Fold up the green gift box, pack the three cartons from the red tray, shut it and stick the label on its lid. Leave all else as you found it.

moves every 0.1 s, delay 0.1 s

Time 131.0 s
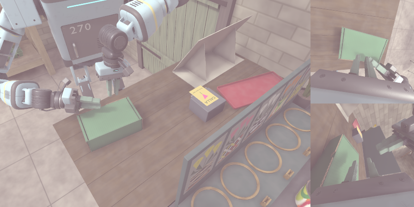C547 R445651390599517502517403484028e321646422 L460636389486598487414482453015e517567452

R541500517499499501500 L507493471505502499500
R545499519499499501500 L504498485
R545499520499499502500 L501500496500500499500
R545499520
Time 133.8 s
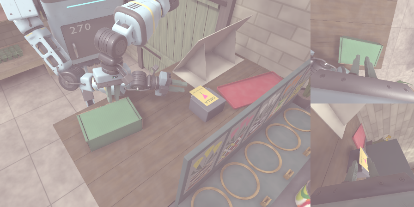C547 R536664427597523505524403495028e406653433 L462632378488599494412487454015e508570447

Re499494485
Re500493487
R506501501500500500492e506490488
R518504502
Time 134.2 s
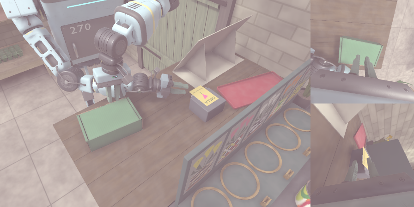C547 R536666427597523505523403496028e406650427 L462632378488599494412487454015e508570447

R523506502
R518504501
R509502500
hold
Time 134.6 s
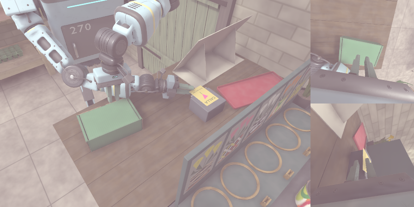C547 R543667427597523505523403496020e414643426 L462632378488599494412486454015e508570447

hold
R500500501500500500480
hold
hold
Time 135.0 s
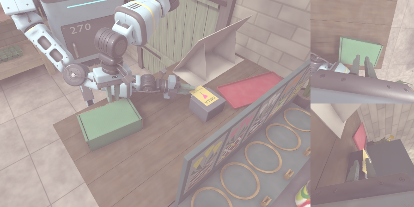C547 R545667427597523505523403496020e415642426 L462632378488599494412487454015e508570447

hold
hold
R500506500501500502500
hold
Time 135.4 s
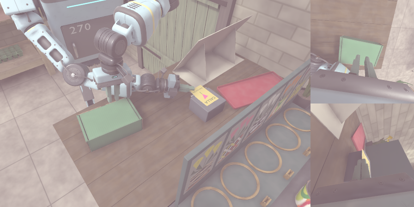C547 R545666427598521505521402496001e415642426 L462632378488599494412487454015e508570447

hold
R500501500
R499492500
R498473501
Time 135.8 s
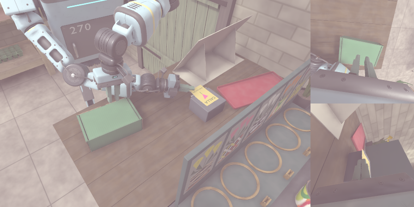C547 R545666427597522505522403496000e415642426 L462633378488599494412486454015e508570447

R494456502
R481457496500501501500
R467469489500502502500
R456484485500502502500e463520491
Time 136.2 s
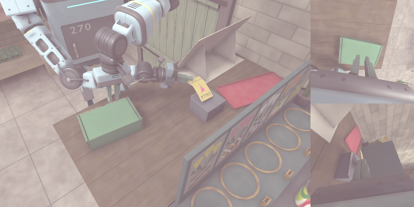C547 R539650426597524504524403495000e411645426 L462632378488599494412486454015e508570447

R451494484500502502500e458520491
R449500483500502502500e455517489
R449501483500502501500e454513488
R450501483500502501500e454510489
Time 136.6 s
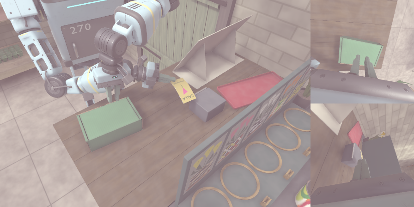C547 R521647420596527501527404494000e394653422 L462632378488599494412486454015e508570447

R450501483500502502500e454507489
R449501483500502502500e453503489
R449501483500502502500e451500490
R449501483500502502500e450497491
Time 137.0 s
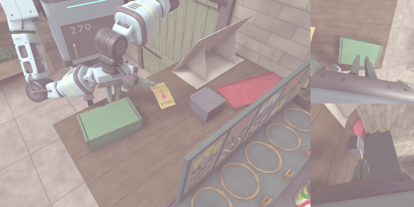C547 R496647412596529497529405494000e374657418 L462632378488599494412486454015e508570447

R450501483500502502500e449494491
R450501483500502502500e448490492
R449501483500502502500e447486493
R449501483500502502500e446481495
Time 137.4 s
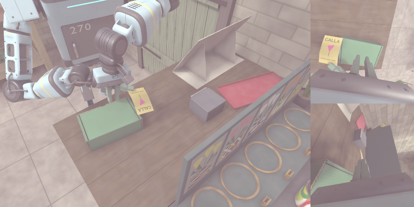C547 R474647405594532494532406493000e352654415 L462632378488599494412486454015e508570447

R450501483500502502500e446477496
R450500483e446471497
R450502483500501502500
R453507483
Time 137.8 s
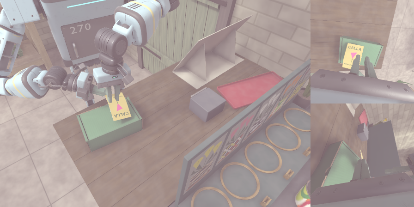C547 R455647399593535492534406492000e329645413 L462632378488599494412486454015e508570447

R459512485
R475510491
hold
R500501499
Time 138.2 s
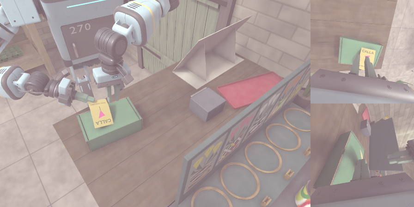C547 R438651394593536491535407492000e311629413 L462632378488599494412486454015e508570447

hold
hold
R500510502 L494515498501500498500
R501518503 L489530496502500496500
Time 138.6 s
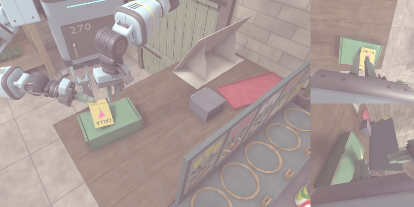C547 R438651393593536491535407492000e311629413 L462633378488599494412487454015e508570447

R500520503 L486538496503500495500
R499516501 L486536495503500494500e472516488
R499514501502501501500 L487536496503500494500
R500510501503501502500 L488533496502500495500
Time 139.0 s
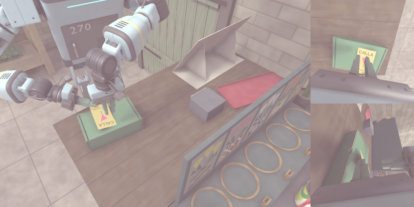C547 R438659394593536491535407491000e311631415 L456648376496600498412496453015e498577442

R500506500 L492521497501500497500
R500502500 L497508499
hold
hold
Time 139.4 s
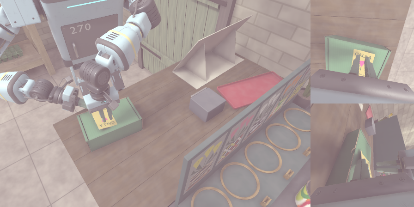C547 R438661395592537491536408489000e312632415 L453656375500600500412500453015e491583440

R501500499 L500514500500500500510
L500527499
R501500499 L500527500
L500517500
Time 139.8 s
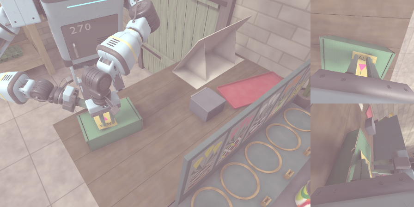C547 R438662394592538491537408489000e312632415 L453663375500600500412500453025e490586439

L500511500
L501512500
hold
L502508500
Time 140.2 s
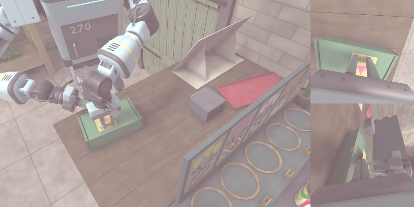C547 R438661394592537491536407489001e312632415 L453666375499600499412499453025e489589439

hold
R500500501500499500500
hold
hold
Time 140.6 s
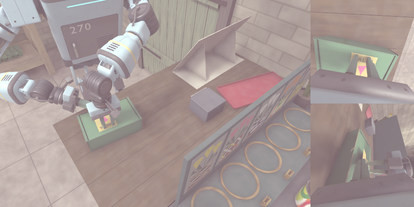C547 R438661394592537491536407489001e312632415 L453666375500600499411500453025e489589439

R500497501500500500513
R499494501
R494493502
R489494500
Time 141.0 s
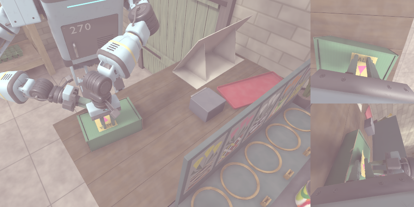C547 R438660395593537491536407489013e312632415 L453666375500600499412500453025e489589439

R488495500
R488495500
R488495500
R487495500
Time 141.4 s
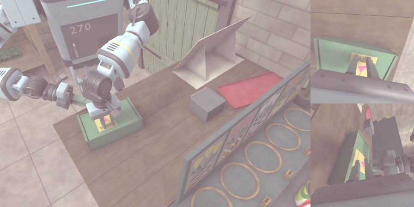C547 R432657395592537491536407489013e307626415 L453666375500600499412500453025e489589439

R489497498 L501506500
R490499494 L501504500
R491499493 L501503500
R491498493 L501501500
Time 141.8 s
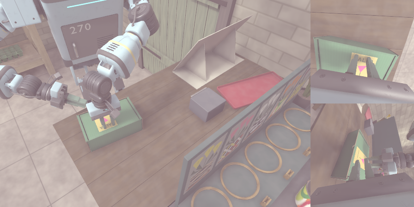C547 R428656394593537491536407489013e303619414 L453666375500600499412500453025e489589439

R491499495500499500500 L501499500
R491499495 L501497500
R491499494 L501496500
R490499495e496486499 L500496501
